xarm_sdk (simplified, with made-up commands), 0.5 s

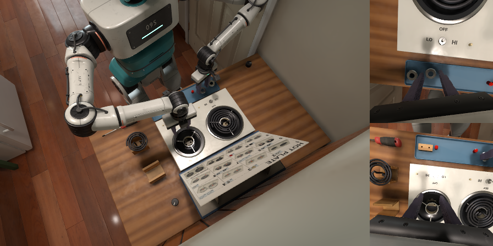R 437 -120 894, 1 1 -100, 27 96 1, 53. L 318 133 818, 0 0 -100, 3 -100 0, 48. Base. Camera 713 -324 1809, -29 24 -93, 67 75 -1
right.set_servo_cartesian([437.4, -119.9, 893.7, 179.6, 0.3, 164.2])
right.set_gripper_position(352)
left.set_servo_cartesian([318.1, 133.5, 817.7, 180.0, -0.1, 1.7])
left.set_gripper_position(321)
base.move(0.0, 0.0, 0.0)

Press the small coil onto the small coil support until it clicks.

right.set_servo_cartesian([379.9, -226.7, 883.6, 180.0, -0.1, 163.3])
left.set_servo_cartesian([318.1, 133.5, 817.4, 180.1, -0.1, 1.7])
